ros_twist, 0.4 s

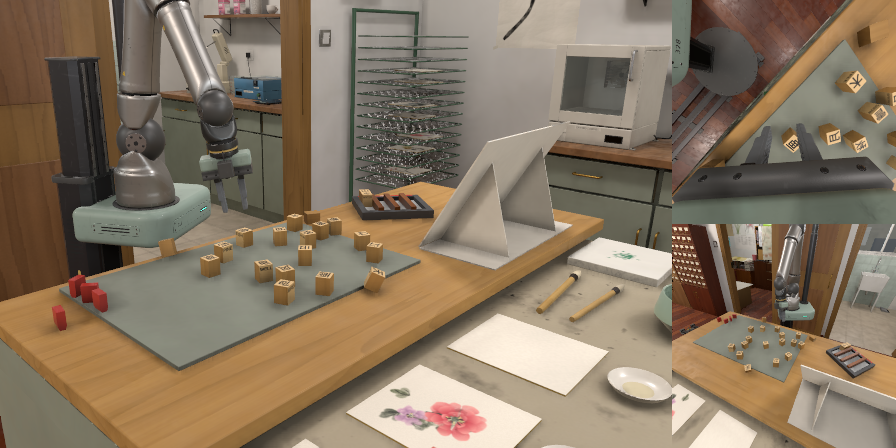R 324 -104 90, 12 9 -99, 93 33 15, 35. Base. Camera 835 -1341 468, -21 93 -30, 98 22 1

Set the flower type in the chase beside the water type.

twist: {linear: {x: -0.175, y: -0.202, z: 0.000}, angular: {x: 0.05, y: -0.08, z: -0.02}}
gripper: {position: 0.035}
cmd_vel: {linear: {x: 0.000, y: 0.000}, angular: {z: 0.000}}
